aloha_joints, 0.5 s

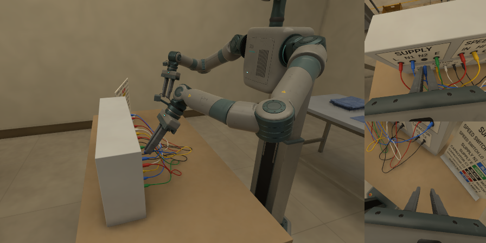R joints 9 65 -4 125 70 -88 5, 493 -420 244, 30 18 -94, 50 -87 -1, 34. L joints 64 36 -77 106 36 -79 69, 715 167 209, 58 0 -81, 0 -100 -1, 12. Torso joints 905. Base. Camera 826 901 646, -30 -87 -40, -95 32 1
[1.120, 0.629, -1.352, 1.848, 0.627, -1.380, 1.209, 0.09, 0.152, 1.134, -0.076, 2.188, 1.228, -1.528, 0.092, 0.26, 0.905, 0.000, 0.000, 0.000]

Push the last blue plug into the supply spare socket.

[1.126, 0.610, -1.348, 1.799, 0.635, -1.361, 1.185, 0.00, 0.152, 1.134, -0.077, 2.187, 1.228, -1.528, 0.092, 0.26, 0.905, 0.000, 0.000, 0.000]
